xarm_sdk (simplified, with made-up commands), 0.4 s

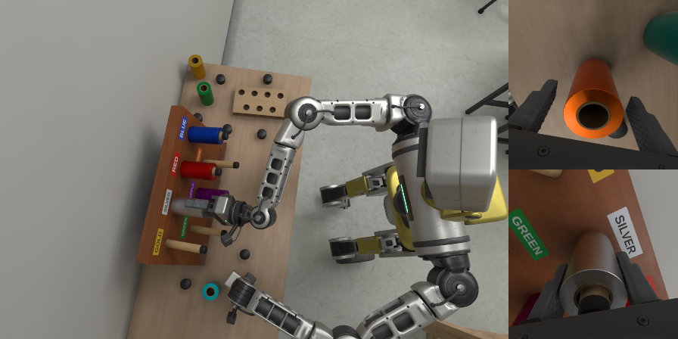R 671 -60 262, 91 -27 -31, 23 -29 93, 51. L 561 183 76, 0 0 -100, 73 -69 0, 78. Base. Camera 512 81 1228, -3 -23 -97, -99 13 0
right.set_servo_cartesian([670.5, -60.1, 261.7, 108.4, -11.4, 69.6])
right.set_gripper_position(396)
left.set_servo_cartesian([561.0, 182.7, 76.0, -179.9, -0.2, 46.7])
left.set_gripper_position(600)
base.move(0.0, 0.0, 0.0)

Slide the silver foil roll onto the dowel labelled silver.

right.set_servo_cartesian([674.0, -60.7, 261.9, 108.3, -11.5, 69.7])
right.set_gripper_position(357)
left.set_servo_cartesian([561.2, 182.4, 61.6, -180.0, -0.2, 46.7])
